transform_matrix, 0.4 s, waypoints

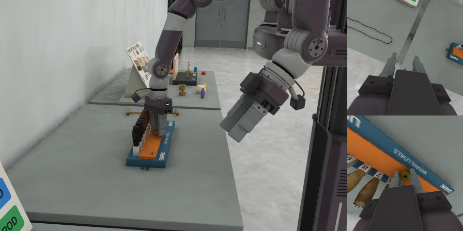R 462 2 49, -1 0 -100, -74 67 0, 28. L 254 486 234, 60 15 -79, 26 -97 1, 46. Base. Camera 327 1191 474, 7 -95 -29, -100 -8 3
right matrix: -0.670 -0.742 -0.008 0.462 -0.742 0.670 -0.004 0.002 0.009 0.003 -1.000 0.049; gripper: 0.028
left matrix: 0.758 0.257 0.600 0.254 0.206 -0.966 0.154 0.486 0.619 0.007 -0.785 0.234; gripper: 0.046
base: 0.000 0.000 0.000

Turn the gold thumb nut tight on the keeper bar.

right matrix: -0.672 -0.740 -0.008 0.463 -0.740 0.673 -0.005 0.003 0.009 0.003 -1.000 0.050; gripper: 0.038
left matrix: 0.757 0.257 0.601 0.254 0.205 -0.966 0.155 0.486 0.620 0.006 -0.784 0.233
